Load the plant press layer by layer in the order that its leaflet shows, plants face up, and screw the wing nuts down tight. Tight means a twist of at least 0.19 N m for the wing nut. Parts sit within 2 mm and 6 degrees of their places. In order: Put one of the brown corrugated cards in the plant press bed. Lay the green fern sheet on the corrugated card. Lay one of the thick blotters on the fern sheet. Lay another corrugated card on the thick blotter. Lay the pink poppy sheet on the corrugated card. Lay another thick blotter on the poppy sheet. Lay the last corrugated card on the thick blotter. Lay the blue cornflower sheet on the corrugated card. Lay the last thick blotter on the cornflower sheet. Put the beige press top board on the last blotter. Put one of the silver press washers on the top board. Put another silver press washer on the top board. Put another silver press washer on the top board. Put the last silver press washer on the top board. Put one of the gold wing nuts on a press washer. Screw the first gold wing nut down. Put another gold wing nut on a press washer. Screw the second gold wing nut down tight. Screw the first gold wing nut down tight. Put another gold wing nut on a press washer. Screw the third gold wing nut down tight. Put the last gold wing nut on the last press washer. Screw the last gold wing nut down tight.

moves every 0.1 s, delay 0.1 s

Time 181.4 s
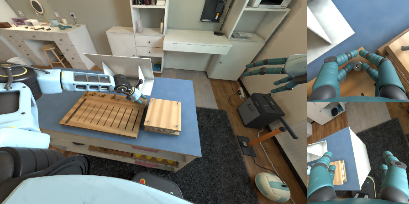C551 R603561328488582557588535467112t519434631i519566631m481566631r481434631e624547228 L479627361535587536572500430009t518513630i519488629m481482631r481517630e401550303 E517550

Lr500501501
Lt500501500
L500501499
L500498499
L500492499m500502500
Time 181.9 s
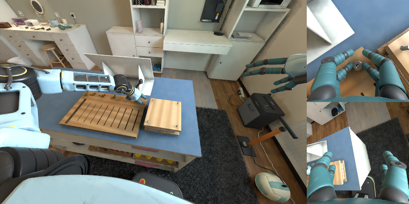C551 R603561328488582557588535467112t519434631i519566631m481566631r481434631e624547228 L479627361535587536572500430019t518517631i519483631m481481631r481518631e401550303 E517550

L500483499
L505471498r500499500
L513461496
L527453493r500498500
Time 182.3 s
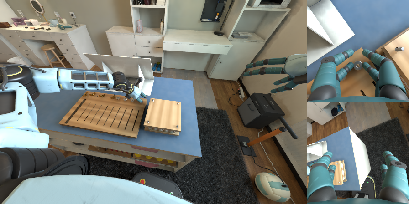C551 R603561328488582557588535467112t519434631i519566631m481566631r481434631e624547228 L480619361535587536572500430019t518517631i519483631m481482632r481519632e400547301 E517550

L542451488e521475511
L556455484m500502499r500497499e534473518
L567466479e545473522
L573481476e554479524
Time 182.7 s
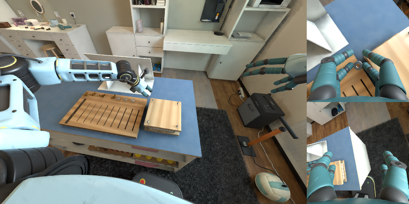C551 R603561328488582557588535467112t519434631i519566631m481566631r481434631e624547228 L496604357535587536572500430019t518517631i519483631m481482631r481518632e409540306 E517550

L576498473e561486524
L575511472e566494522
L574521470e568501518
L564524473r500497499e561506513
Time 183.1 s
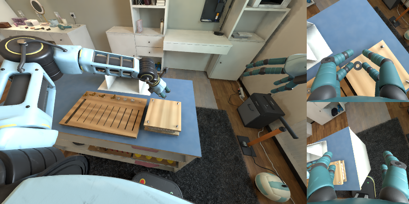C551 R603561328488582557588535467112t519434631i519566631m481566631r481434631e624547228 L517605350534587536572500431019t518518631i519483631m481482631r481518632e429537314 E517550

L549521478e548508508
L531514485m500503499e531506504
L515508492e515502501
Lr500497498
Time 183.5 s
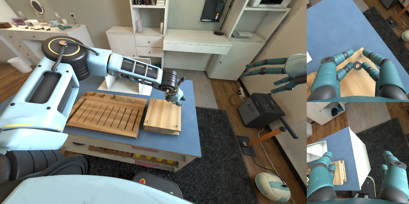C551 R603562328488582557588535467112t519434631i519566631m481566631r481434631e624547228 L532611343534587536572500430019t518518631i519483631m481482631r481518631e442539316 E517550

L500502499
hold
hold
hold
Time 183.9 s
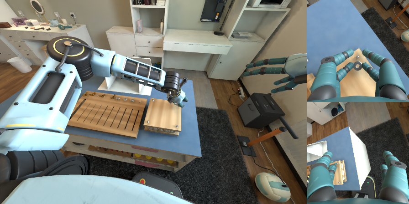C551 R603561328488582557588535467112t519434631i519566631m481566631r481434631e624547228 L534611343535587536572500430019t518518631i519483631m481482631r481518630e442539316 E517550

Lr500497500
hold
hold
hold
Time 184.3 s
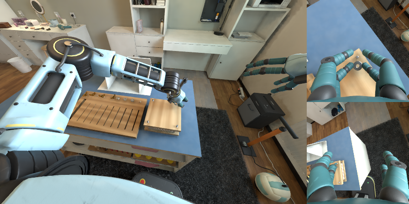C551 R603561328488582557588535467112t519434631i519566631m481566631r481434631e624547228 L534611343535587536572500430019t518518631i519483631m481482631r481518631e442539316 E517550

Lm500504499
L498501500
hold
hold
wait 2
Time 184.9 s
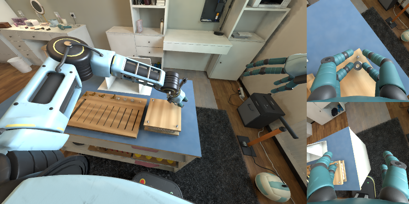C551 R603561328488582557588535467112t519434631i519566631m481566631r481434631e624547228 L533611343535587536572500430019t518518631i519483631m481482631r481518631e442539316 E517550

L500501501
L502501503
L506502507
L509504510
L509505510r500496499
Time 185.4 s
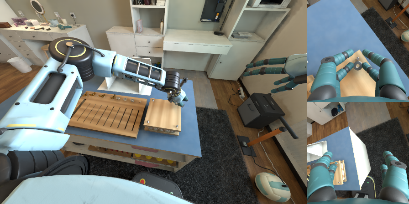C551 R603561328488582557588535467112t519434631i519566631m481566631r481434631e624547228 L536612346535587535572500430019t518518631i519483631m481482631r481518631e444540316 E517550

L506505507
L503504504
Lm500504498
L499501500
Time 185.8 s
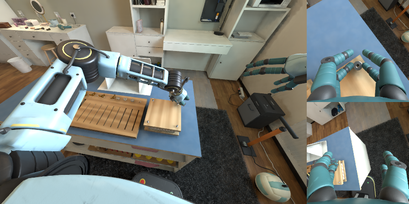C551 R603561328488582557588535467112t519434631i519566631m481566631r481434631e624547228 L537613347535587536572500430019t518518631i519483631m481482631r481518631e446541316 E517550

hold
hold
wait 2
L499502499m500503499
L500504499
